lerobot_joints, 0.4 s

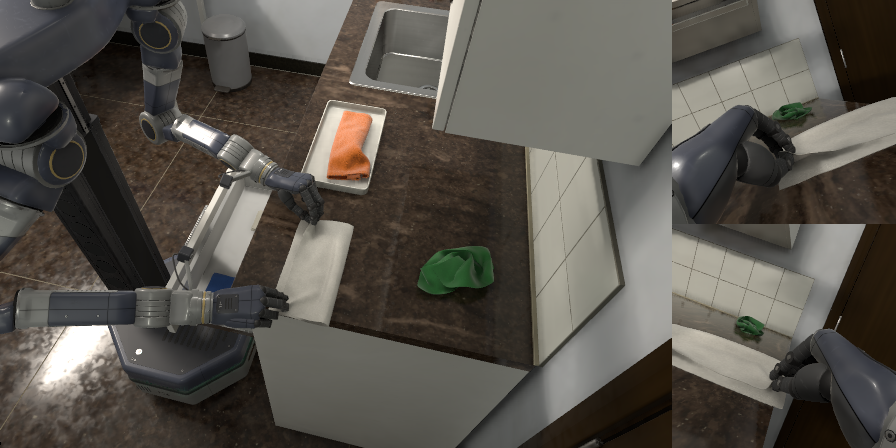R joints 100 61 -125 109 84 10 -16, 477 -237 933, 58 40 -71, 77 1 64, 0, tips 16 42 126, 25 51 126, 5 48 126, -10 43 56, -22 42 51. L joints 16 -11 -43 108 -30 -21 40, 481 -14 932, 59 -38 -71, -77 -1 -64, 0, tips 16 -44 122, 23 -54 124, 6 -52 123, -10 -43 56, -22 -42 51. Torso joints 604. Base. Camera 658 -655 1761, -11 61 -79, 97 23 3
{"right_j1.pos": 99.9, "right_j2.pos": 60.6, "right_j3.pos": -125.4, "right_j4.pos": 108.5, "right_j5.pos": 84.2, "right_j6.pos": 10.4, "right_j7.pos": -16.0, "right_grip.pos": 0, "right_thumb_x.pos": 15.6, "right_thumb_y.pos": 42.1, "right_thumb_z.pos": 125.7, "right_index_x.pos": 25.3, "right_index_y.pos": 50.6, "right_index_z.pos": 125.8, "right_middle_x.pos": 5.1, "right_middle_y.pos": 47.8, "right_middle_z.pos": 125.8, "right_ring_x.pos": -10.1, "right_ring_y.pos": 43.1, "right_ring_z.pos": 55.8, "right_little_x.pos": -21.9, "right_little_y.pos": 42.1, "right_little_z.pos": 50.8, "left_j1.pos": 15.8, "left_j2.pos": -10.7, "left_j3.pos": -43.3, "left_j4.pos": 107.6, "left_j5.pos": -29.8, "left_j6.pos": -21.5, "left_j7.pos": 40.1, "left_grip.pos": 0, "left_thumb_x.pos": 15.6, "left_thumb_y.pos": -43.6, "left_thumb_z.pos": 121.8, "left_index_x.pos": 22.8, "left_index_y.pos": -54.3, "left_index_z.pos": 124.4, "left_middle_x.pos": 5.6, "left_middle_y.pos": -52.4, "left_middle_z.pos": 123.2, "left_ring_x.pos": -10.0, "left_ring_y.pos": -43.0, "left_ring_z.pos": 55.9, "left_little_x.pos": -21.9, "left_little_y.pos": -42.0, "left_little_z.pos": 51.2, "t1.pos": 603.8, "forward.pos": 0.0, "left.pos": 0.0, "turn_left.pos": 0.0}

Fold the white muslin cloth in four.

{"right_j1.pos": 100.6, "right_j2.pos": 63.9, "right_j3.pos": -127.3, "right_j4.pos": 111.5, "right_j5.pos": 89.1, "right_j6.pos": 12.9, "right_j7.pos": -19.5, "right_grip.pos": 0, "right_thumb_x.pos": 17.4, "right_thumb_y.pos": 64.3, "right_thumb_z.pos": 117.1, "right_index_x.pos": 20.7, "right_index_y.pos": 38.7, "right_index_z.pos": 120.9, "right_middle_x.pos": 5.0, "right_middle_y.pos": 37.8, "right_middle_z.pos": 120.3, "right_ring_x.pos": -10.2, "right_ring_y.pos": 43.4, "right_ring_z.pos": 55.6, "right_little_x.pos": -21.5, "right_little_y.pos": 41.8, "right_little_z.pos": 51.2, "left_j1.pos": 14.5, "left_j2.pos": -13.7, "left_j3.pos": -42.1, "left_j4.pos": 110.9, "left_j5.pos": -29.2, "left_j6.pos": -21.8, "left_j7.pos": 37.6, "left_grip.pos": 0, "left_thumb_x.pos": 17.2, "left_thumb_y.pos": -52.4, "left_thumb_z.pos": 118.0, "left_index_x.pos": 21.7, "left_index_y.pos": -48.8, "left_index_z.pos": 122.3, "left_middle_x.pos": 5.5, "left_middle_y.pos": -49.0, "left_middle_z.pos": 121.3, "left_ring_x.pos": -10.1, "left_ring_y.pos": -43.3, "left_ring_z.pos": 55.7, "left_little_x.pos": -21.2, "left_little_y.pos": -41.1, "left_little_z.pos": 51.8, "t1.pos": 603.9, "forward.pos": -0.2, "left.pos": 0.0, "turn_left.pos": 0.0}
